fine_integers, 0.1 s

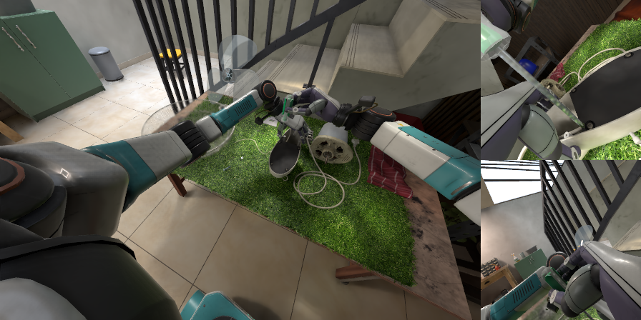R 619 158 277, -53 82 -23, 78 57 25, 18, tips 15 30 122, 22 63 123, 5 62 123, -12 60 119, -27 59 108. L 697 130 93, 20 -15 -97, -14 97 -18, 71, tips 15 -6 122, 21 -96 121, 4 -88 123, -12 -87 120, -28 -88 105. Camera 175 42 544, 53 35 -77, 55 -84 0
61930,15785,27718,-6843,-17706,-8804,1760,1521,2979,12160,2213,6256,12280,505,6223,12305,-1248,5996,11867,-2743,5861,10765,69731,13029,9311,-2274,29335,-2526,7134,1543,-565,12206,2143,-9564,12124,382,-8834,12316,-1221,-8738,11955,-2759,-8803,10461

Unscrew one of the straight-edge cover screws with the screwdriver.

61965,15739,27694,-8112,-17166,-10116,258,1744,5703,10973,2058,4538,11778,435,5498,11994,-1210,5635,11748,-2739,5857,10764,69741,13020,9283,-2305,29326,-2515,5629,1682,-2031,12107,2142,-9077,12223,385,-8113,12265,-1229,-8735,11957,-2757,-8806,10488
